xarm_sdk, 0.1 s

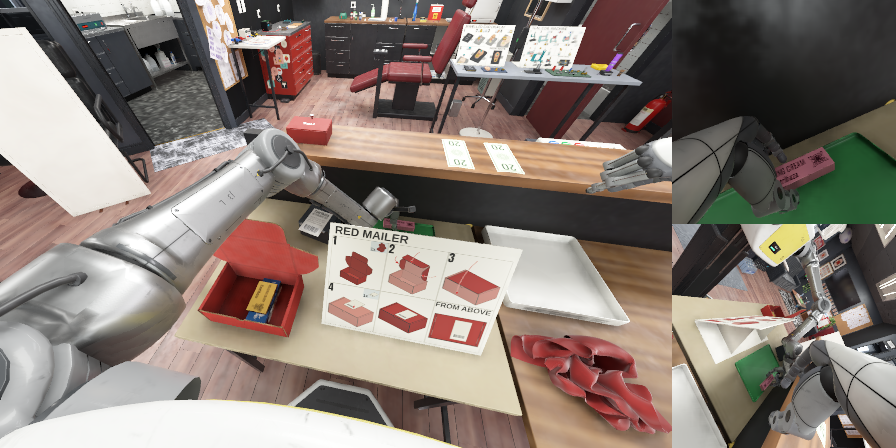R 598 -486 356, 38 17 -91, -28 96 6, 22, tips 14 24 134, 16 78 135, 7 47 81, -11 43 72. L 738 -112 27, 1 -31 -95, -100 2 -1, 25, tips 14 -22 134, 17 -79 135, 7 -47 80, -11 -43 71. Base. Head 10 48. Camera 134 10 660, 66 12 -75, 17 -98 0
right.set_servo_cartesian([597.8, -485.8, 356.4, 176.3, 24.4, -165.5])
right.set_gripper_position(179)
right.move_thumb(14.2, 24.1, 134.2)
right.move_index(16.3, 77.6, 135.4)
right.move_middle(6.9, 46.7, 80.5)
right.move_ring(-11.0, 43.5, 71.6)
left.set_servo_cartesian([738.2, -111.6, 27.4, -179.2, -18.3, -91.2])
left.set_gripper_position(207)
left.move_thumb(13.8, -21.6, 134.1)
left.move_index(16.6, -79.5, 135.4)
left.move_middle(6.9, -46.8, 79.9)
left.move_ring(-10.8, -43.4, 71.4)
base.move(0.0, 0.0, 0.0)
head.move(10.0, 48.0)

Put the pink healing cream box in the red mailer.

right.set_servo_cartesian([597.9, -485.7, 356.5, 176.3, 24.4, -165.4])
right.set_gripper_position(184)
right.move_thumb(13.9, 24.0, 134.2)
right.move_index(16.2, 77.8, 135.4)
right.move_middle(6.8, 46.6, 80.5)
right.move_ring(-11.0, 43.5, 71.3)
left.set_servo_cartesian([737.3, -111.5, 27.3, -179.0, -18.3, -91.2])
left.set_gripper_position(205)
left.move_thumb(14.2, -21.7, 134.2)
left.move_index(16.6, -79.6, 135.4)
left.move_middle(6.9, -47.1, 79.6)
left.move_ring(-10.8, -42.7, 71.3)
base.move(0.0, -0.1, 0.0)
